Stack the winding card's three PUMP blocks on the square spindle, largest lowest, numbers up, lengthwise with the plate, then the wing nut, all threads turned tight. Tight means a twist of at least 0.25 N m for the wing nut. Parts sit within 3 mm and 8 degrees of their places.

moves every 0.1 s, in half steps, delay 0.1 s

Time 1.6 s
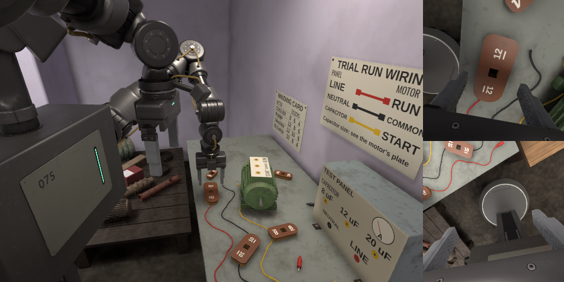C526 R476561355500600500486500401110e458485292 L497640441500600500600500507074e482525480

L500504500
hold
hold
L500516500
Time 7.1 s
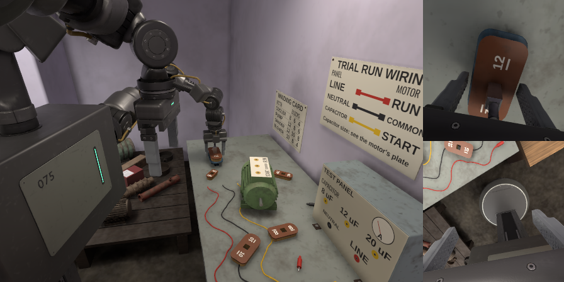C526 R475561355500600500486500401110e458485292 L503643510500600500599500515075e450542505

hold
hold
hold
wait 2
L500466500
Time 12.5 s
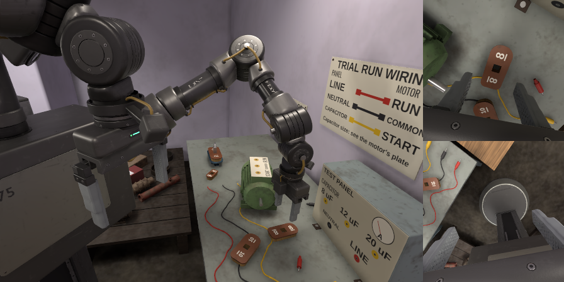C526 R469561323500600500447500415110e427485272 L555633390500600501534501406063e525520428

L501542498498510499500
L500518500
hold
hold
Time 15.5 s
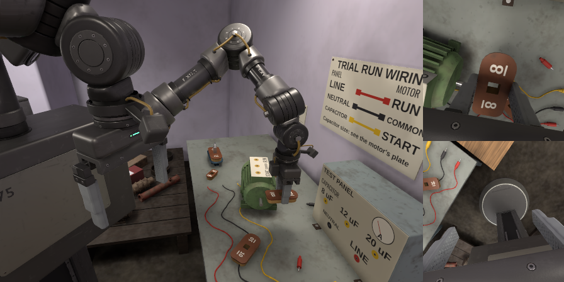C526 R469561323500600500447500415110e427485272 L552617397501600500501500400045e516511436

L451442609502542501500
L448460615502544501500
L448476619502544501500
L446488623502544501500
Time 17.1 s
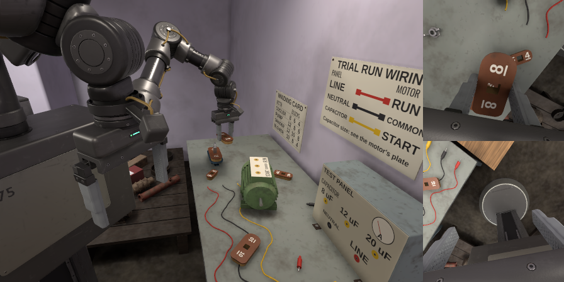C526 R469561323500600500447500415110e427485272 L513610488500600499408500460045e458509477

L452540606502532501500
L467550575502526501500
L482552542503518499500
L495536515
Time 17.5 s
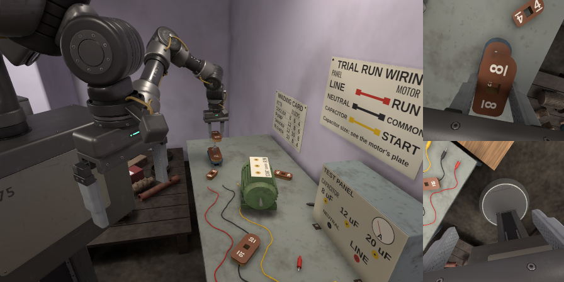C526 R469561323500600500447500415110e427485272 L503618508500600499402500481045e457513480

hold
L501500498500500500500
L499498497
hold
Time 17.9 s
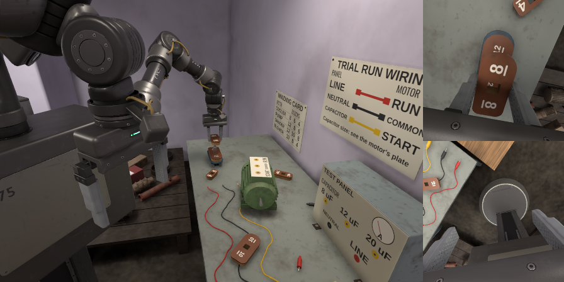C526 R469561323500600500447500415110e427485272 L503623510500600500401500484045e458516482

L500506500
L500516500500502500500
L499530497
L499544497
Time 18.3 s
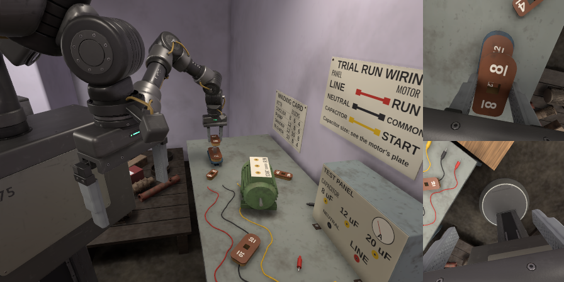C526 R469561323500600500447500415110e427485272 L503624510500600500401500485045e458517482

L501552498
L500554500e509538518
L500546500
L500534500
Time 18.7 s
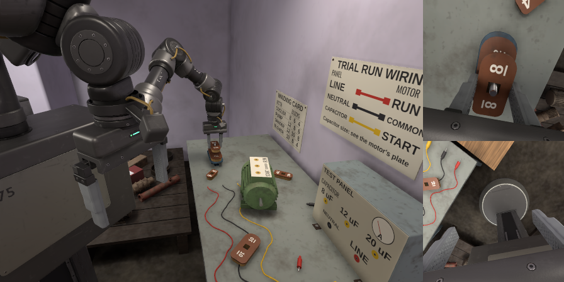C526 R469561323500600500447500415110e427485272 L503635510500600500401500485045e460525486

L500520500500500500517
hold
hold
hold
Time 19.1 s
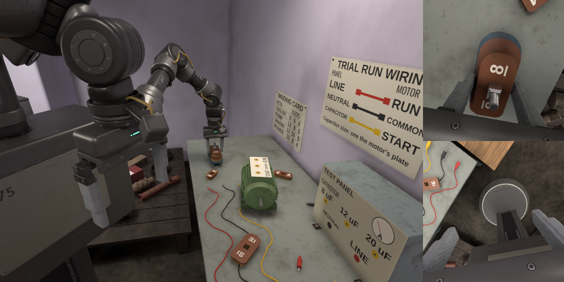C526 R469561323500600500447500415110e427485272 L503638510500600500401500485062e461526486

hold
hold
L500470500500498500500
L504444495500490500494
L531430482502472501500
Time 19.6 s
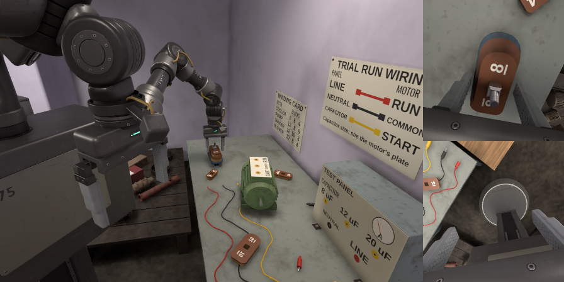C526 R469561323500600500447500415110e427485272 L503635510500600500401500484062e461525486

L564436465500452500500
L593452452500434500500e541504493
L610472445500424500500e556524499
L616486441500422500500
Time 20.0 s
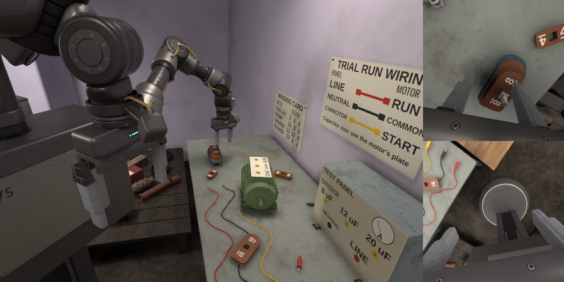C526 R469561323500600500447500415110e427485272 L516624503500600500412500452056e464521483

L617492439500424500500
L615498438500434500500
L612504439500450500500
L609512442500472500500
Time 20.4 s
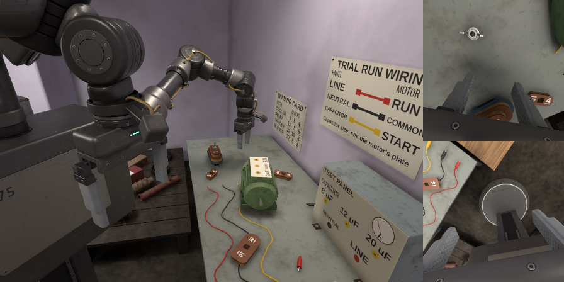C526 R469561323500600500447500415110e427485272 L538623491500600500444500417056e479528482

L604518446
L589522455501498498500
L575520461
L563518466
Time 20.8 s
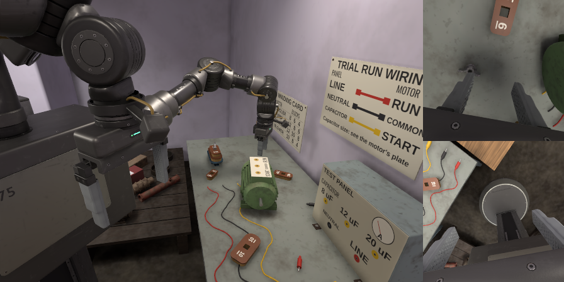C526 R469561323500600500447500415110e427485272 L557626482499600500452500412056e497538476

L560518469
L565524467e562494441
L569532465e568492429
L567538464e565496427
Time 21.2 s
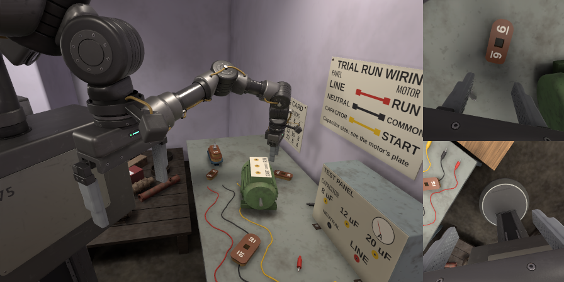C526 R469561323500600500447500415110e427485272 L569631476500600501452500412056e509541467

L550546471e551514445
L528548483e529524472
L512534495e513520491
hold
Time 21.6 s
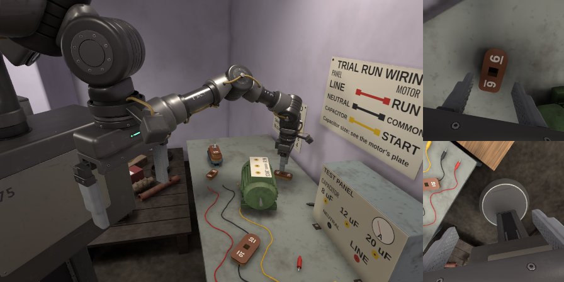C526 R469561323500600500447500415110e427485272 L578640471499600501452500413056e520543456

L500500500498500499500
hold
hold
L500502500
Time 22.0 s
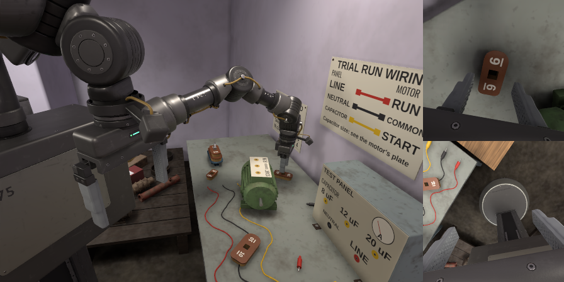C526 R469561323500600500447500415110e427485272 L578640471500600500452500413056e520544455

L502516501
L502530501
L502540501
L500542500
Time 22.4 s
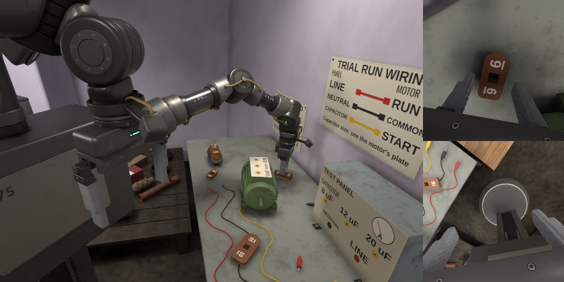C526 R469561323500600500447500415110e427485272 L578644471500600500452500413056e521545455

L500532500
L500520500501500498460
L500508500501500498460
L498504499500500500460
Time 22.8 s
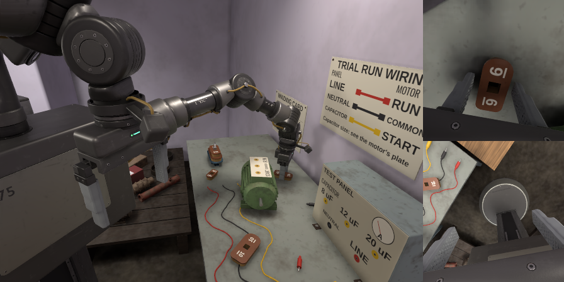C526 R469561323500600500447500415110e427485272 L579650471500600500451500413049e522549454

L498502499500500500460
L500502500500500500490
L500502500500500500490
L500502500500500500490
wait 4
L500470500
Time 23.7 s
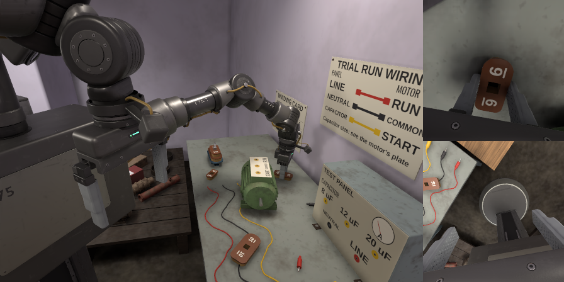C526 R469561323500600500447500415110e427485272 L578650471500600500451500413039e522550454

L495440502500504500500
L474414512500512500500
L450408525500520500500e446444547
L432420534500526500500e432448558
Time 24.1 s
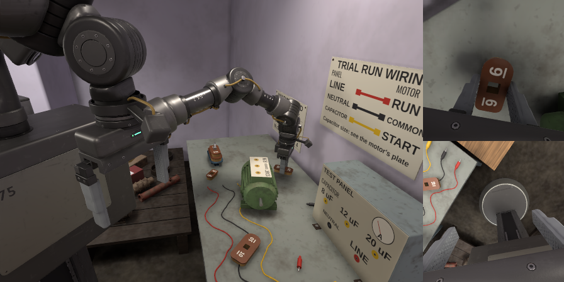C526 R469561323500600500447500415110e427485272 L577641472501600500449501414039e519543457

L423440538499528502500e431446549
L417454542501528503500e432430534
L406454547501532503500e424422527
L394450553501536503500
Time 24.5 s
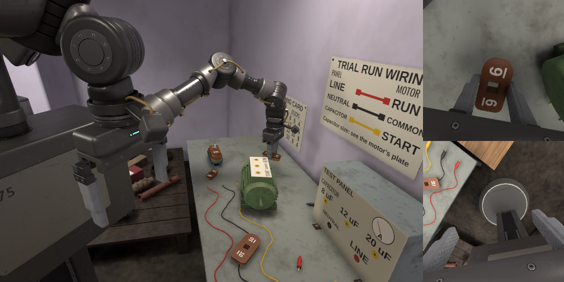C526 R469561323500600500447500415110e427485272 L563628479501600500434501425039e505532467

L385452557499538502500
L381460560500540500500
L381468562500540500500
L381476562501540503500
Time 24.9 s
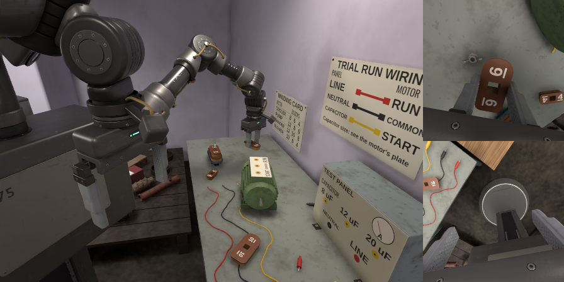C526 R469561323500600500447500415110e427485272 L542619489501600500417501444039e488518472

L381482562501538503500
L381490562501536503500
L383500561500534500500
L392514556500532500500
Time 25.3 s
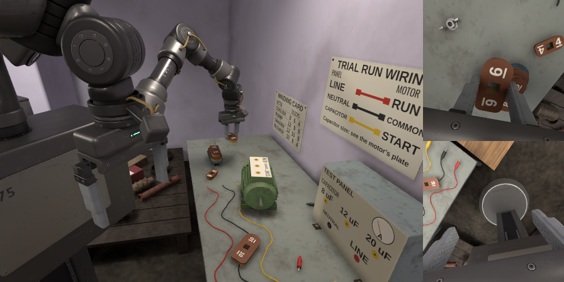C526 R469561323500600500447500415110e427485272 L519616501500600500406500467039e472509474

L422532540500524500500
L458542522500516500500
L486532506
L497514501
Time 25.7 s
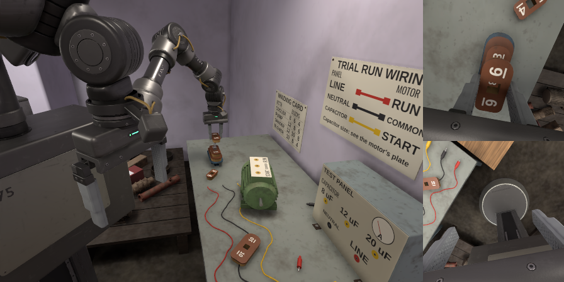C526 R469561323500600500447500415110e427485272 L503621510501600500401501484039e464510476

hold
hold
hold
L500502500
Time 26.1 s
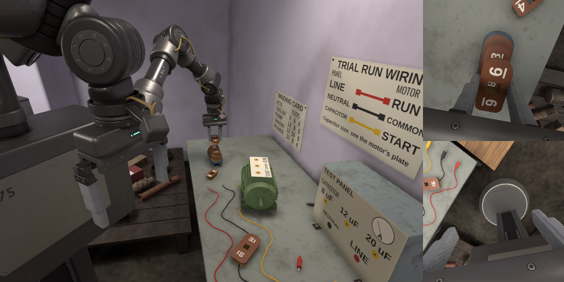C526 R469561323500600500447500415110e427485272 L503623510501600500401501485039e464511477

L502512501
L500526500
L500540500
L500548500
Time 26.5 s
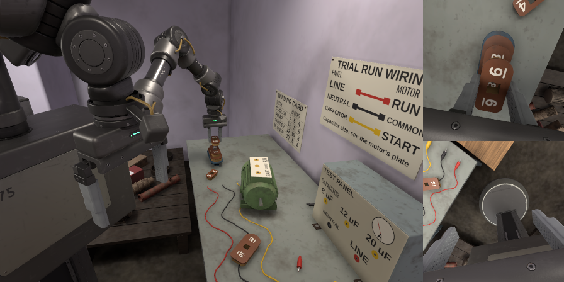C526 R469561323500600500447500415110e427485272 L503625510501600500401501485039e465512478

L500544500
L500532500502500501517e505524513
L500516500
hold
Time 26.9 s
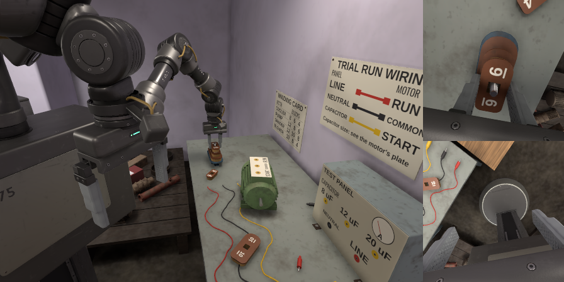C526 R469561323500600500447500415110e427485272 L503633510500600500401500485039e467517481

hold
hold
hold
hold
hold
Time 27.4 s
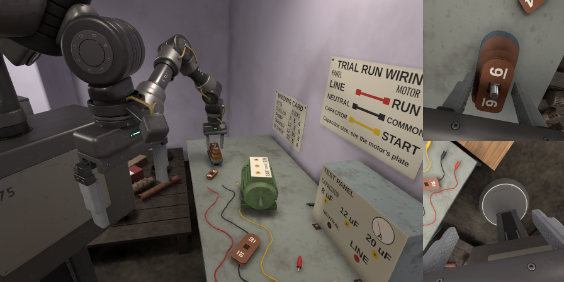C526 R469561323500600500447500415110e427485272 L503634510500600501401500485056e467518481

hold
L500472500498496499500
L505446498498486499480
L531442491500460500500
L560460483499432502500
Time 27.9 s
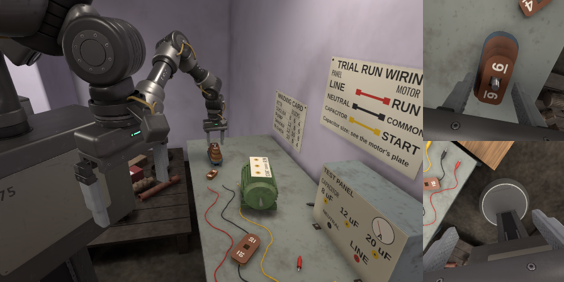C526 R469561323500600500447500415110e427485272 L504627510501600500402501478052e465515480

L584488479499412502500
L591510478500404500500
L591520478500400500500
L587520478500398500500
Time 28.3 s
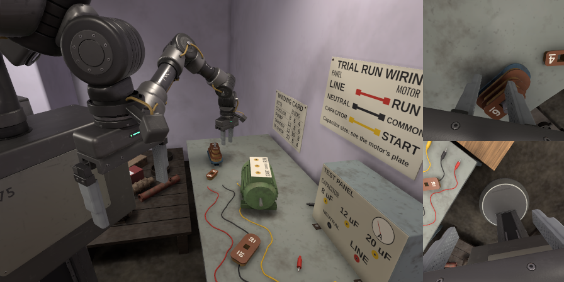C526 R469561323500600500447500415110e427485272 L519626506500600500430500428036e471518479

L587518478500398500500e553564510
L587518478500398500500e555568507
L589518477501398498500e559570502
L589522477500400500500
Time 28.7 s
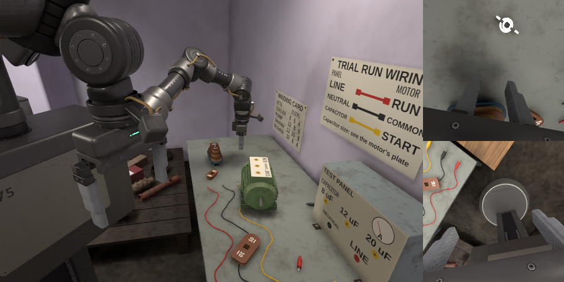C526 R469561323500600500447500415110e427485272 L536629502500600500492500400036e482530481

L585530477500406500500
L574538481500416500500
L549544486502434501500
L526544493502456501500e527544491
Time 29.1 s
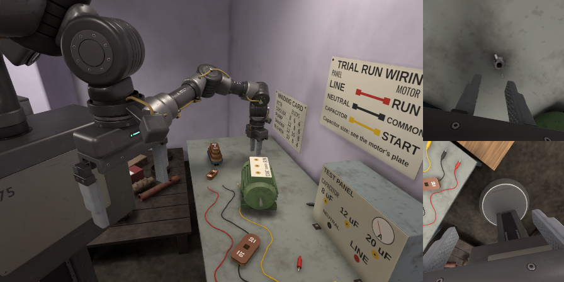C526 R469561323500600500447500415110e427485272 L552635498500600499551499414036e495545479

L510528498501478498500e511518496
L503510499501492498500e503504499
Le500500500
hold
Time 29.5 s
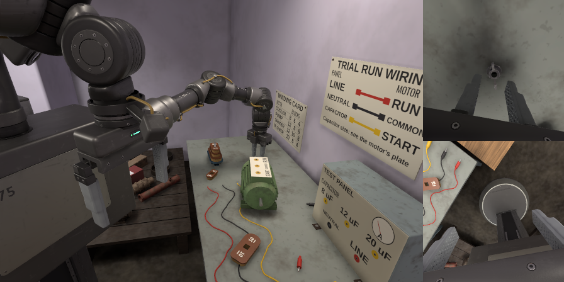C526 R469561323500600500447500415110e427485272 L554640497500600500564500423036e499551478

hold
L500516500
L500532500500502500500
L500542500
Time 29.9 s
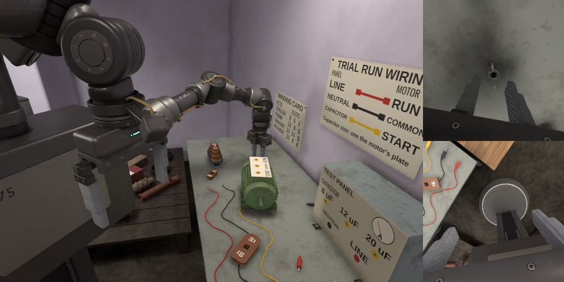C526 R469561323500600500447500415110e427485272 L554643497500600500563500422036e499553478

L502542501
L500532500
L500520500500500500464
L500508500
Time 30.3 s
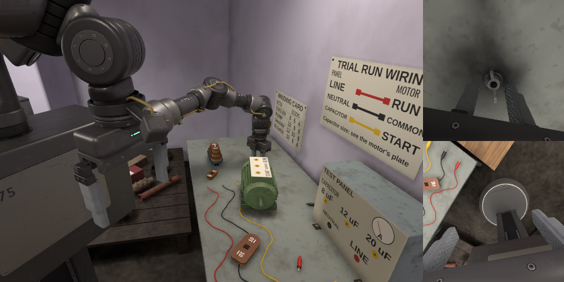C526 R469561323500600500447500415110e427485272 L554649497500600500563500422036e500557478

hold
hold
hold
hold
L500472500
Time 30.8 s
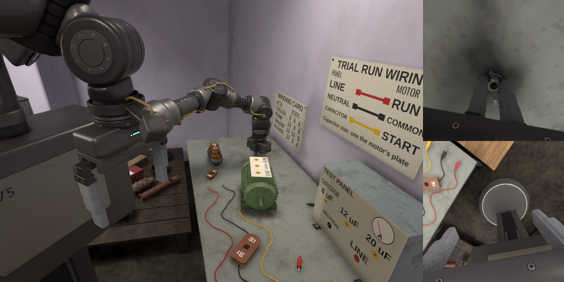C526 R469561323500600500447500415110e427485272 L554650497500600500563500422017e500558478

L497440501
L480408504
L454396508
L427398518
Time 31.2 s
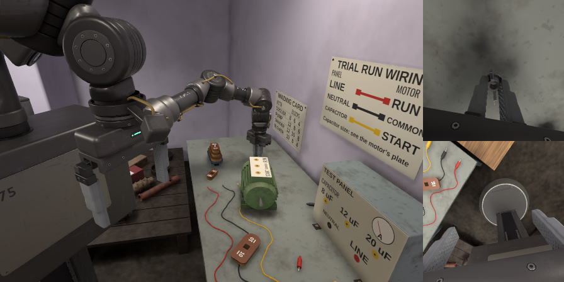C526 R469561323500600500447500415110e427485272 L553638498500600500563500422017e498550478

L409412522
L396426525
L388436528
L381452529
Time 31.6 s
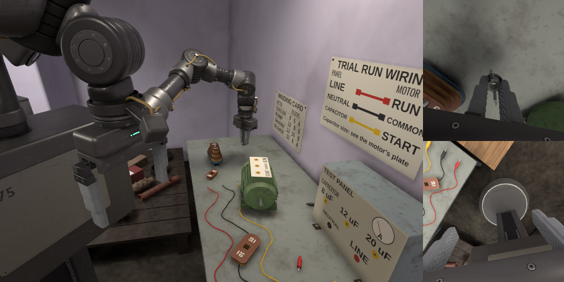C526 R469561323500600500447500415110e427485272 L532620503500600500563500422017e476528483

L379466530
L377486529
L386504529
L416528521
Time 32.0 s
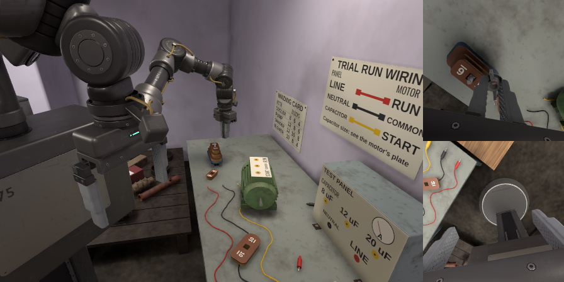C526 R469561323500600500447500415110e427485272 L509617508500600500563500422017e456521484

L453542510
L483534503
hold
L500502500
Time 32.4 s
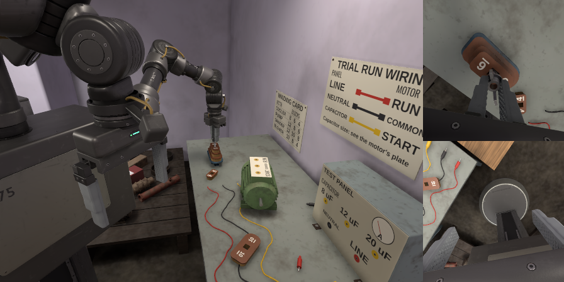C526 R469561323500600500447500415110e427485272 L503623510500600500563500422017e452523486

hold
hold
hold
L500512500
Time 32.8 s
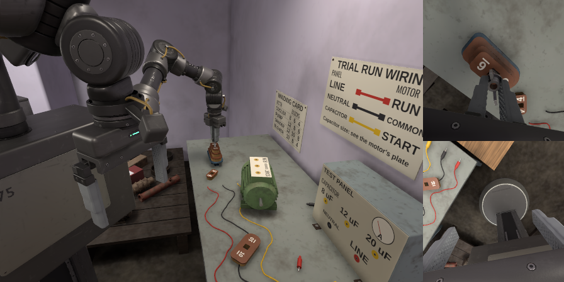C526 R469561323500600500447500415110e427485272 L503623510500600500563500422017e452523486

L499522502
L499526502
L499522502500508500500
L500514500501546498500e504504502
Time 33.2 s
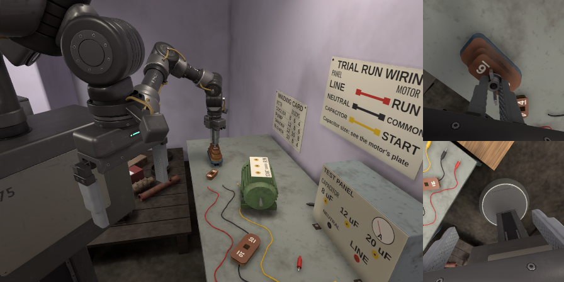C526 R469561323500600500447500415110e427485272 L503626510500600500563500422017e453525487

L500506500501588498500e510488494
L500502500503616499500
L500502500502624501500
L500502500502622501500
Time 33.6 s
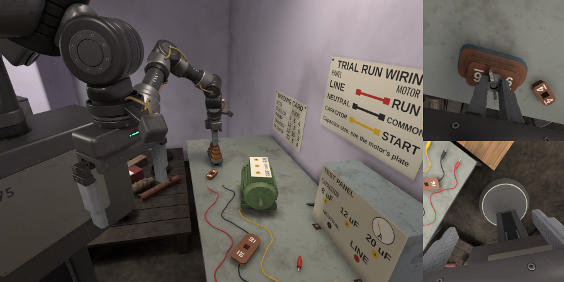C526 R469561323500600500447500415110e427485272 L503628510501600500509500400017e455524486

L500502500500616500529e521480488
L500500500500578500500
L500498500
L499496502
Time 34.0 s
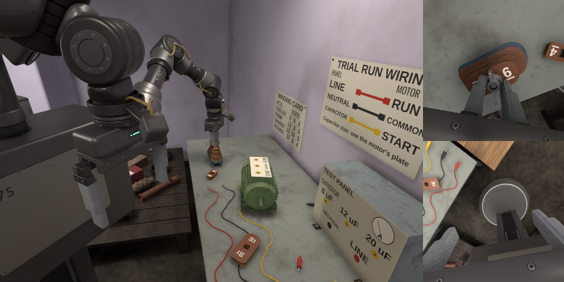C526 R469561323500600500447500415110e427485272 L503628510501600500447500415029e458519483

hold
hold
hold
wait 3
L485502517500492500500
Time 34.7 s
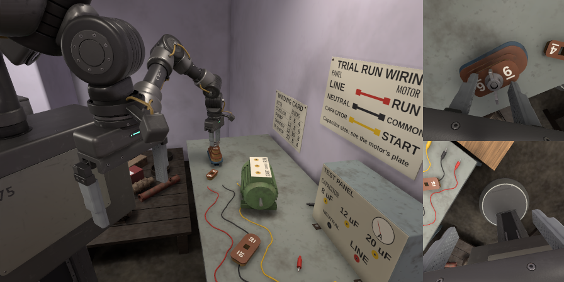C526 R469561323500600500447500415110e427485272 L503627510500600500447500415046e459519483

L473502536500482500500
L478502554500476500500
L497500556500476500500
L520502545500476500500
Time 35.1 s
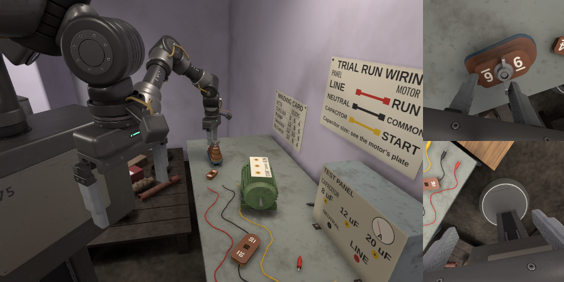C526 R469561323500600500447500415110e427485272 L499628516500600500455500410046e457520484

L537502529502476501500
L547500509502476501500
L547500494500476500500
L539500475500476500500
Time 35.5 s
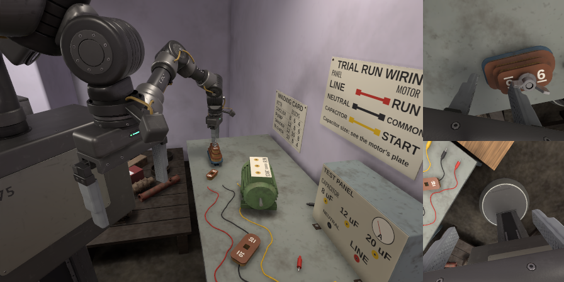C526 R469561323500600500447500415110e427485272 L506628522500600500473500404046e465525485

L528500460500476500500
L505500449500476500500
L483500449501476498500e460494505
L461500461501474498500e445494507
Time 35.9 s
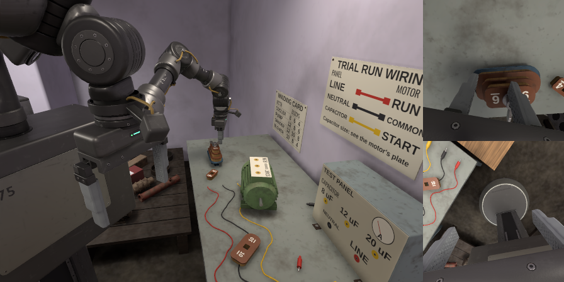C526 R469561323500600500447500415110e427485272 L510628515499600500488500401045e462524485

L447500481500474500500
L436498498497476501500
L437500509497476501500
L450498529499476502500
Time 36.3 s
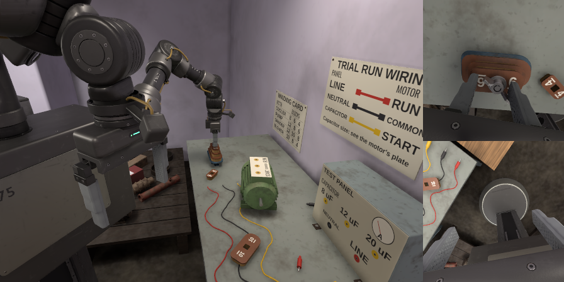C526 R469561323500600500447500415110e427485272 L502628512500600500503500400046e454524486

L469498545500476500500
L499500548500476500500
L522502542500476500500
L539502530500476500500
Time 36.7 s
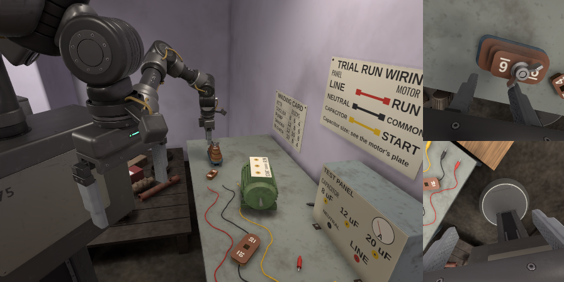C526 R469561323500600500447500415110e427485272 L496628519500600500522500402046e453526487

L544500519502476501500
L546500498502476501500
L541500476500476500500
L526500455500476500500
